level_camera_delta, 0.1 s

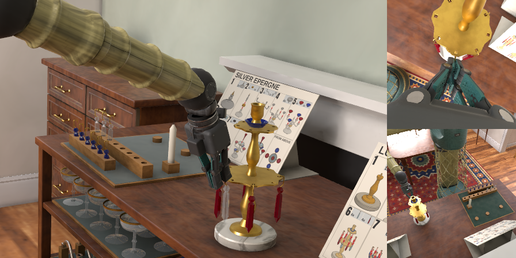R 91 476 1361, 30 91 30, 71 0 -71, 1. Base. Camera 657, 2 26 96, 100 -7 0

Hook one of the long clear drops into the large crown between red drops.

R507502506500500500499 B500500500
